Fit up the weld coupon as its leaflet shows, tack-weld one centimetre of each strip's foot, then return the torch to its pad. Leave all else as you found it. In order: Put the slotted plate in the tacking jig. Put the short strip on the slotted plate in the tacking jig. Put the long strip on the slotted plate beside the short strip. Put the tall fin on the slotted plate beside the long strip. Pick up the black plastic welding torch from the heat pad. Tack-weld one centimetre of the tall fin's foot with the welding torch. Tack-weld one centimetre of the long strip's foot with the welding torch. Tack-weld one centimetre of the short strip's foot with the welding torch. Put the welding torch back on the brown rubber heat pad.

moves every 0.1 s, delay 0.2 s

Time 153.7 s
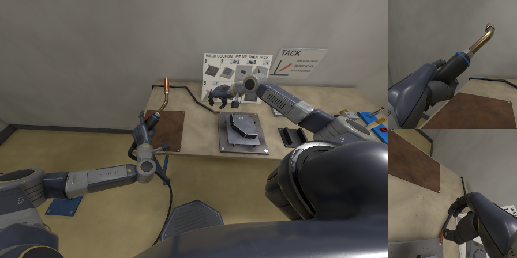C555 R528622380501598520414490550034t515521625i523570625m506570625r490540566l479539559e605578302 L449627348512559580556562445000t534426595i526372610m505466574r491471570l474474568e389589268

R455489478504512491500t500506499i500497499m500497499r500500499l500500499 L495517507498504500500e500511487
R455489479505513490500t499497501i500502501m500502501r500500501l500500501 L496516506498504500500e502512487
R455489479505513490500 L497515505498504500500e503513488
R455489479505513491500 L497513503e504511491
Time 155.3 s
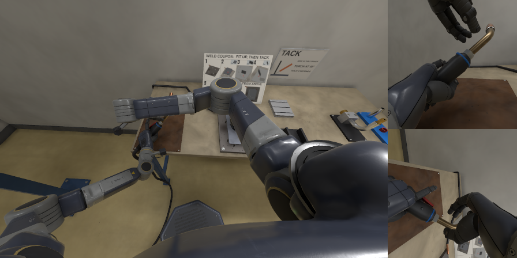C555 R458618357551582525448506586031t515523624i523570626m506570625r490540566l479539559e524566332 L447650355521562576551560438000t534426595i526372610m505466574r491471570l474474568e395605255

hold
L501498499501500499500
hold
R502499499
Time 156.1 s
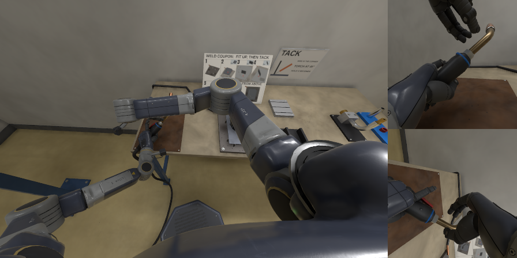C555 R458618357550583525448505585031t515523624i523570626m506570625r490540566l479539559e524566332 L447651355521561576551560438000t534426595i526372610m505466574r491471570l474474568e395606254

R505506501499500500500
R510513504498500499500
R513516506498500499500
R514516507498500500500
R513514506498500500500
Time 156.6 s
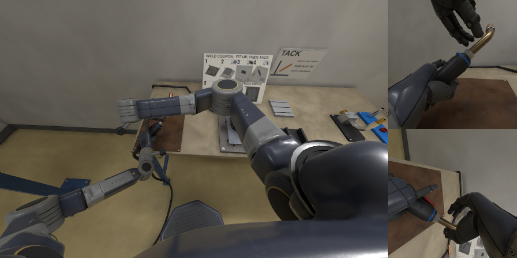C554 R460621358551583524448507585031t515523624i523570626m506570625r490540566l479539559e526568332 L447651355521561576551560438000t534426595i526372610m505466574r491471570l474474568e395606255

R510511504498500499500
R506506502e505499501
hold
R501499499
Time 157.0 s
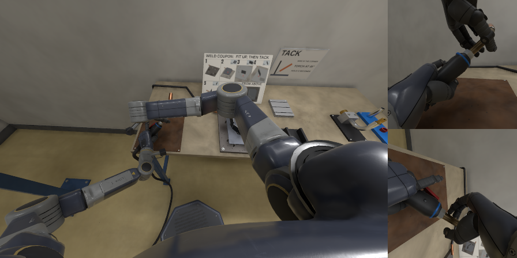C555 R465627361552583521448511585031t515523624i523570626m506570625r490540566l479539559e530571333 L447651355521561576551560438000t534426595i526372610m505466574r491471570l474474568e395606254

hold
Rt500504500i500495500m500496500
Rt500505500i500494500m500495500
Rt500505500i500494500m500495500
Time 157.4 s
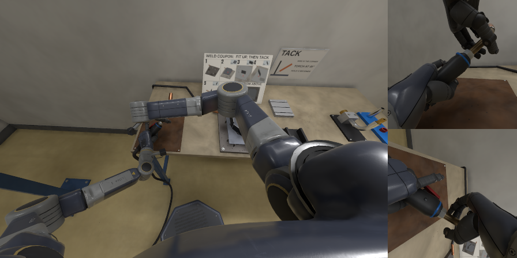C555 R465628361552583521448511585031t515523624i523570626m506570625r490540566l479539559e530571333 L447651355521561576551560438000t534426595i526372610m505466574r491471570l474474568e395606254

Rt500504500i500494500m500495500
Rt500504500i500494500m500495500
Rt500504500i500493500m500495500
Rt500504500i500493500m500494500
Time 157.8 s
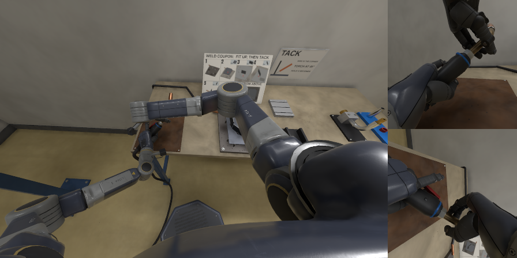C555 R465628361552583521448511585019t515529624i523562626m506563626r490540566l479539559e530571333 L447651355521561576551560438000t534426595i526372610m505466574r491471570l474474568e395606254

Rt500504500i500493500m500495500
Rt500504500i500494499m500494500
Rt500505500m500494500
Rt500505500m500494499
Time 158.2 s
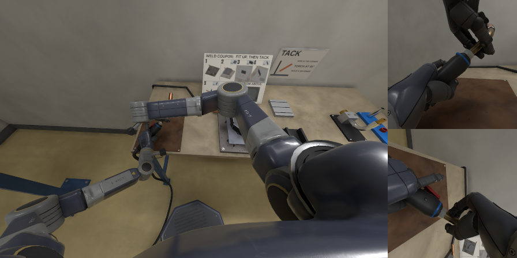C555 R465628361552583521448511585006t515534624i524554626m506557626r490540566l479539559e530571333 L447651355521561576551560438000t534426595i526372610m505466574r491471570l474474568e395606254

Rt500505500
Rt500501499m500499499
Rt501513495i499494498m500495497r500500498l500500499
Rt503524489i497488495m499490494r500500497l500500497
Rt504532484i495484492m498486492
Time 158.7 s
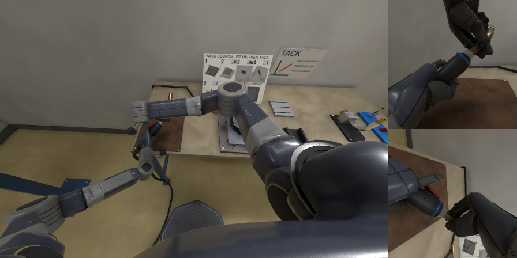C555 R465628361552583521448511585000t515538624i524551625m506550625r490540566l479539559e530571333 L447651355521561576551560438000t534426595i526372610m505466574r491471570l474474568e395606254

Rt504529485r500500497l501500497
Rm499489493r500500497l501501498
Rl501501498
Rr500500497l500500498 Lt504507508i498503503m500500506r500500507l502498506
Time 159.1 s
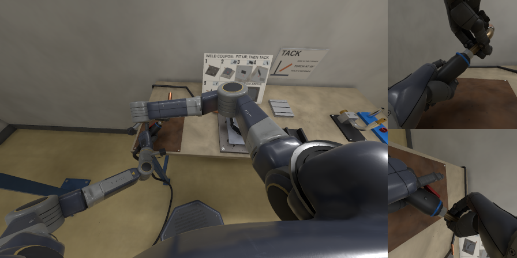C555 R465628361552583521449511585000t516543623i525548624m507546622r490540563l479539556e531571333 L447651355522561576552559438000t534426595i526372610m505466574r491471570l474474568e395606254

Rt502526487i493485493m499493496l500500498 Lt513524518m500497509r500498509l502497508
Ri493484492r500501497l500500498 Lt513526517i498502502m500497509r499497510l502496508
Ri493483491l500501498 Lt513526512i500499500m500496510r498496510l501495508
Ri493481490m499493495r500501498 L500500500t512525505i500497499m500495510r498496510l501495508
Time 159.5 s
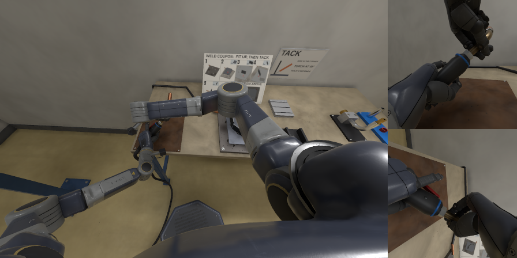C555 R465628362552583521449511585000t516545622i525550625m505542620r490540560l479540554e531571333 L447650355522561576552559438004t542439607i524375613m505465581r491470577l475472574e395606254

Rt502524488i494480490r500501498l500501499 Lt512524503m500495510r499495509l501494508
Rl500501499 Lt512523499i500497498m500494509r500494509l501494508
Rr500501499 Lt512521496m500493509r500493509l501493507
R501497500500500501500r500501499 Lt512517496m500493509r500493509l500493507
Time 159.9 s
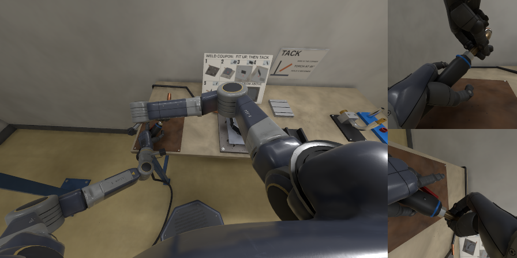C555 R465628361552583521448511585000t516545622i525550625m505542620r490541557l478541552e530571333 L447650356522560577551560438039t557470615i524372612m505460592r489465589l476465584e395606254

Lt510511496m499492508r499492508l500492507
Rm499492495r499501499 Lt505506498m500491508r499491508l498492506
Lt504503499m500491508r499491508l496493505
Lt503502499m500490507r500490507l495492505
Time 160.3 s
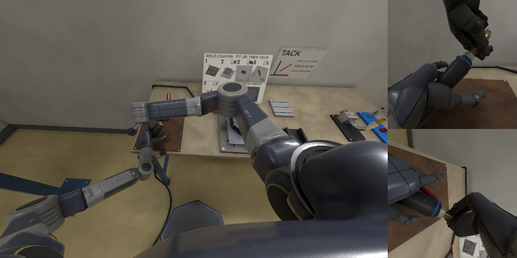C555 R465628361552583521448511585000t516545622i525550625m505542620r490542557l478542551e530571333 L447651356522561576551560438064t571489611i524370610m505451604r489456600l477456593e395606254

Lt503501499m500489507r500490507l495491505
Lt503500498m499489506r500489506l495491504
L502499499m499491505r499489505l496492504
Lt502499498m499494504r499489505l498494503
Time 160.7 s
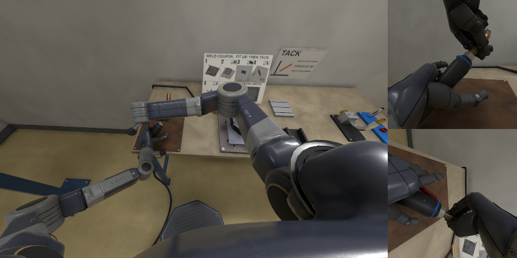C555 R465628361552583521448511585000t516545622i525550625m505542620r489543556l478542551e530571333 L447651356522561576551560438073t575492609i524370610m505438613r489443609l471446600e395606254

Rt502523489m499492494 Lt502500498m500496504l499496502
Lt503500498m500497503r500495503l500496502
Lt504500498m500497503r500496503
Lt506499496m500497503r500496503l500497502
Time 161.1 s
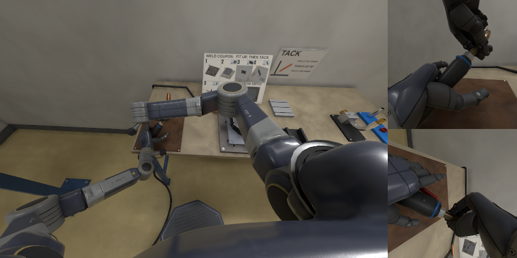C555 R465628361552583521448511585000t516545622i525550625m505542620r489543556l478542551e530571333 L447651356522561576551560438076t578491607i524370610m504430619r488431615l468438603e395606254

Lt507498495m500497503r500496503l500497502
Lt508497494m500496503r500496503l501497502
Lt507497494m500496503r500496502l501496502
Lt507497493r500496502l501496501
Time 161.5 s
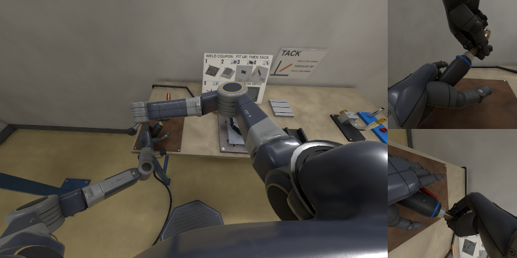C555 R465628362552583521448511585000t516545622i525550625m505542620r489543556l478542551e530571333 L447651356522561576551560438077t585490602i524370610m504426623r488426619l468434606e395606254

Lt507497493l501496501
Rt501522489i493480489 Lt507497493l501496501
L501497496t507497493l502496501
L499492490t506497493l502496501
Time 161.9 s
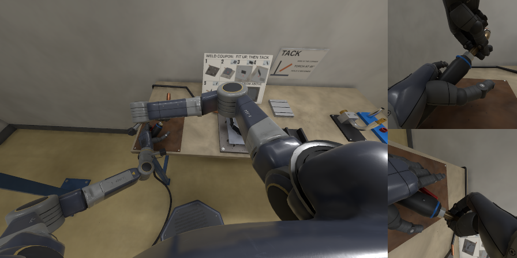C555 R465628362552583521448511585000t516545622i525550625m505542620r489543556l478542551e530571333 L447651356522561576551560438075t594486594i524370610m504422625r488422621l469429608e395606254

Rm499491494 L497488485t505497494l501496501
L496485482l499496501
Rt501522490 L495484481l499496501
L494484481l499498500
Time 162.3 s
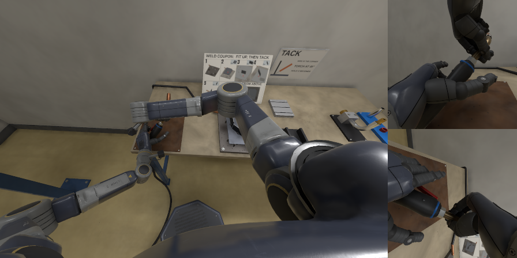C555 R465628361552583521448511585000t516544622i524550625m505542620r489543556l478542551e531571333 L446647351522561576551560438071t602482586i524370610m504422625r488422622l472423609e393605252

Rm499491493 L493481479e485486487
L491477476e483481485
R502501499500500503500 L489475474e483479481
R504509500499500506500 L489475475e484479480
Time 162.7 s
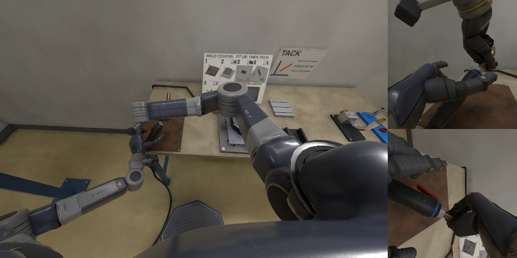C555 R465628362552583521448511585000t516544622i524550625m505541620r489543556l478542551e531571333 L443639342522561576551560438071t602482585i524370610m504422625r488422622l471421609e387600245

R507516501497501508500 L491479480e487482483
R508521501495501510500 L494485486e491486488
R506523500494501511500 L497491491
R505522500493502510500t501521490
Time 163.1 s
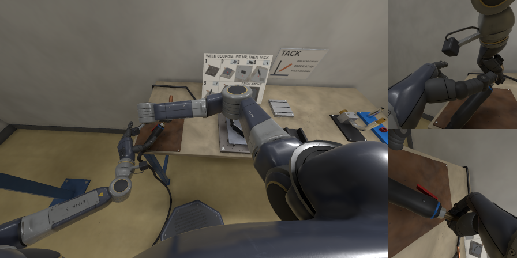C554 R467633363545587518448509585000t516544622i523550625m505541620r489543556l478542551e535574334 L437629333522561576551560438070t602482585i524370610m504422625r488422622l471421609e379591237

R505519502492502508500m499490493 L500499498
R505517502491502508500
R503515501491502507500
R501513499493501506500m499490492
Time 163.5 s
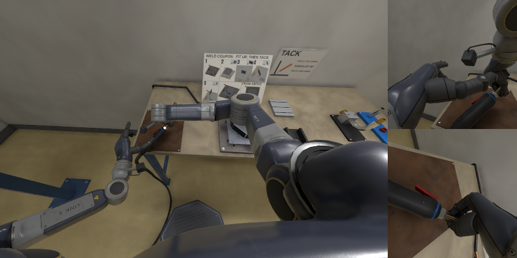C554 R469644363534594507448512585000t515544622i523549625m505542620r489543556l478542551e543581332 L437628331522561576551560438070t602482585i524370610m504422625r488422622l471421609e378589235

R500510498494501505500
R499508497495501504500
R498507497496500504500
R498507497496500503500i494480490e501502499 L500499499
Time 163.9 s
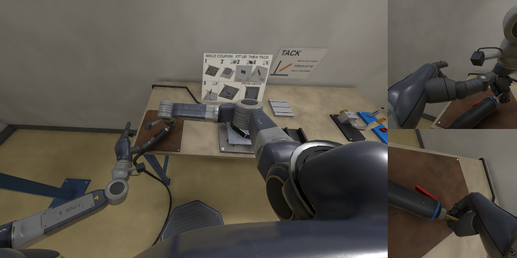C555 R469650364526597496449517584000t515544622i523549625m505542620r489543556l478542551e547585330 L437628331522561576551560438070t602482585i524370610m504422625r488422622l471421609e378589234

R498507497495500503500
R498506498495500504500
R498507497496500504500t500520491
R498506497496500503500
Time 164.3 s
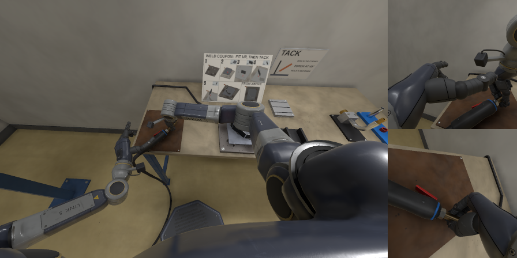C555 R469653363521597489448521583000t515544622i524550625m505541620r489543556l478542551e548587330 L437628331522561576551560438070t602482585i524370610m504422625r488422622l471421609e378589235

R498506497496500503500
R498506497496500504500i493479489
R498504497497500503500
Rm499490492
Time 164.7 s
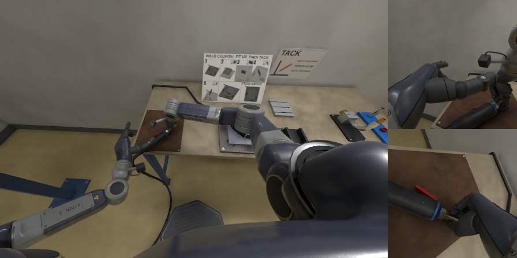C555 R468657363516597483447523582000t515544622i524550625m505541620r489543556l478542551e550589329 L437628331522561576551560438070t602482585i524370610m504422625r488422622l471421609e378589235

R499501497499500500500
hold
hold
hold
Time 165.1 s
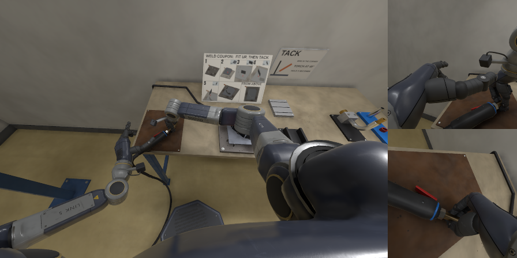C554 R468657364515597482447524581000t515544623i524549625m505541620r489542556l478542551e550590328 L437628331522561576551560438070t602482585i524370610m504422625r488422622l471421609e378589235

R501499499500500500500
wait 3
Rt500518492i494483491m499491493
R500500499t500508497i497493497m500496497
Rt500499500i500501500m500501500
Rt500498500i501502500m500502500
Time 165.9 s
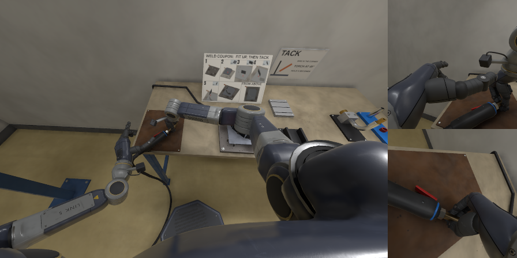C554 R468657364516597482447524581000t515544623i524549625m505541620r489542556l478542551e550590328 L437628331522561576551560438070t602482585i524370610m504422625r488422622l471421609e378589235

Rt501496500i501504500m499504500
Rt500495500i501505501m499505501
Rt500485501i501516501m500515503r500499502l501498502
Rt500481501i501522501m500525504r501498506l501497503
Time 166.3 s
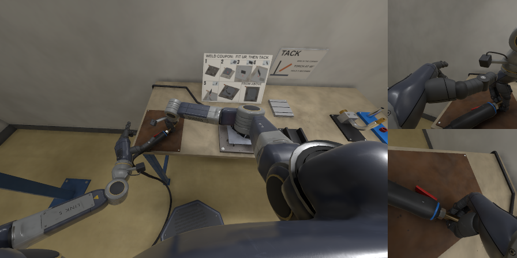C554 R468657364516597482447524581000t516542622i524550624m505543619r489543556l478542551e550590328 L437628331522561576551560438070t602482585i524370610m504422625r488422622l471421609e378589235

Rt500486501i501523500m501526503r500500505l501498506
Ri500523501m502525502r500499503l500500504
Rt499498501i498520501m503517501r500500502l500500503
Rt499500501m504512501r500500502l500500502
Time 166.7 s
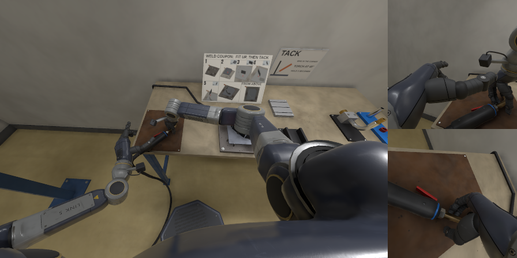C554 R468657364515597482447524581028t516524623i524565623m505569623r490541561l479539556e550590329 L437628331522561576551560438070t602482585i524370610m504422625r488422622l471421609e378589235

Rm504507502r500500502
Ri499510502m502504503r500500502l500500502
Ri499508502m501502503r500500502
Ri500507503m501501503r500500502
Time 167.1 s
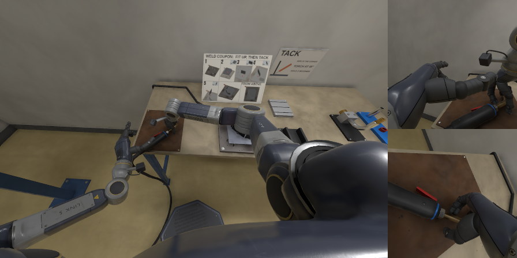C554 R468656364515597482447523581037t515524624i522574623m508578624r490541563l478539558e550590329 L437628332522561576551560438070t602482585i524370610m504422625r488422622l471421609e378589236

Ri501506502m500500502l501500501
Ri502506502m500499502r500499501
R502505499i501506502m499498502
Ri501506502m499497502
Ri502506501m499497501
Ri502505501m499496500
Rm498496500
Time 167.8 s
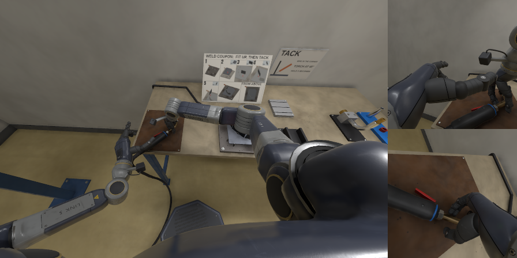C554 R468655365514597483447522582034t515524624i522572626m508574627r490540566l479539560e550590329 L437628331522561576551560438070t602482585i524370610m504422625r488422622l471421609e378589235

R502499498498500499500i502504501m498496500
R499491498m499499499
R498482499499500500500i502502500
R502475499i500496499
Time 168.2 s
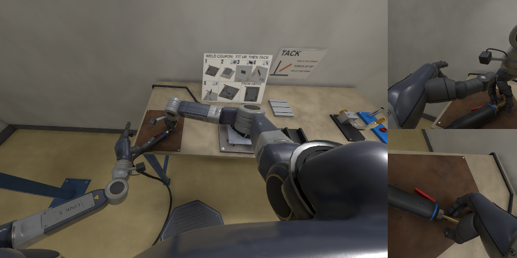C554 R468655364515597482447524581034t515524624i524575627m506570627r490540566l479539560e550590329 L437628331522561576551560438070t602482585i524370610m504422625r488422622l471421609e378589235

R511473493i499494499
R520474487i499495499e521491502
R528476481e529492499
R533476478e534496495
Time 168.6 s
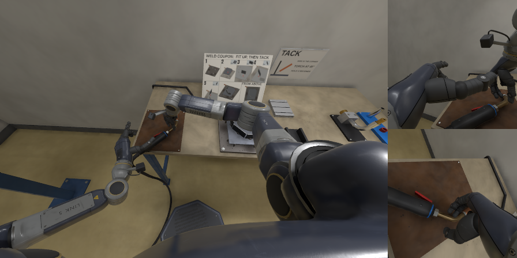C554 R470644362514597481447524581032t515524624i524571626m506570626r490540566l479539560e553587330 L437628331522561576551560438070t602482585i524370610m504422625r488422622l471421609e378589235

R533477477e533496494
R531479479
R524484483
R516489488
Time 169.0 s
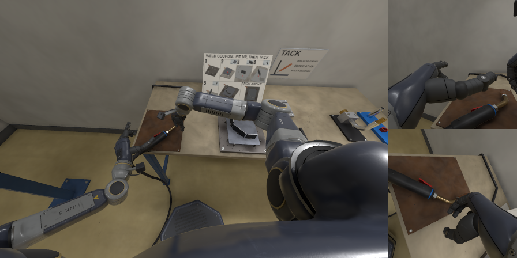C554 R483634353514597482447523581031t515524624i524570626m506570626r490540566l479539560e567584328 L437628331522561576551560438070t602482585i524370610m504422625r488422622l471421609e378589235

R509494493
hold
hold
hold
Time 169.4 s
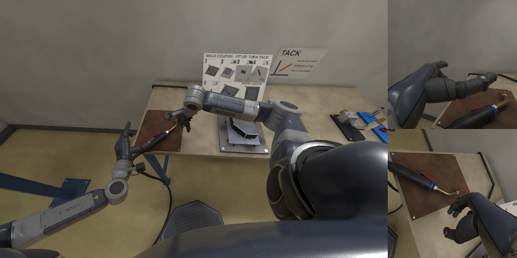C554 R490630349514597481447524581031t515524624i524570626m506570626r490540566l479539560e574583326 L437628331522561576551560438070t602482585i524370610m504422625r488422622l471421609e378589235

R500499499
hold
R500499499
hold
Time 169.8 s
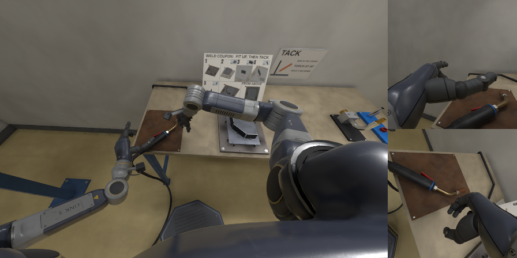C554 R490630349515597481447524581031t515524624i524570626m506570626r490540566l479539560e574583326 L437628331522561576551560438070t602482585i524370610m504422625r488422622l471421609e378589235

hold
hold
R500500499
hold
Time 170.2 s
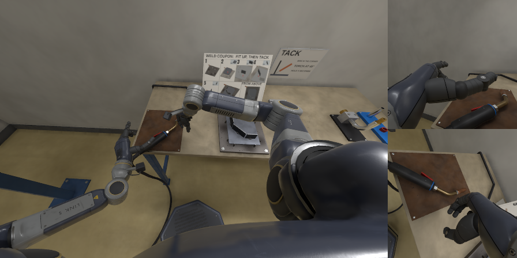C554 R489630349515597481447524581031t515524624i524570626m506570626r490540566l479539560e574583326 L437628331522561576551560438070t602482585i524370610m504422625r488422622l471421609e378589235

done
